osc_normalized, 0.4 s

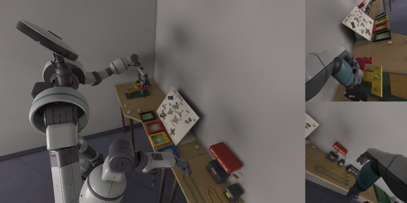R 396 -573 386, 27 -26 -93, 95 -11 30, 119, tips 21 -14 152, 30 130 154, 6 130 155. L 641 532 157, 1 2 -100, -57 82 1, 28, tips 21 -33 153, 34 -82 155, 8 -80 155. Base. Camera 200 -827 1019, 30 72 -62, 93 -36 3

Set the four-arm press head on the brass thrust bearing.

[0.000, 0.000, 0.000, 0.000, 0.000, 0.000, -1.00, 0.000, 0.000, 0.000, 0.000, 0.000, 0.000, 0.000, 0.000, 0.000, -0.004, 0.000, -0.174, 0.000, 0.000, 0.000, 0.77, 0.000, 0.000, 0.000, 0.000, 0.000, 0.000, 0.000, 0.000, 0.000, 0.000, 0.000, 0.000]
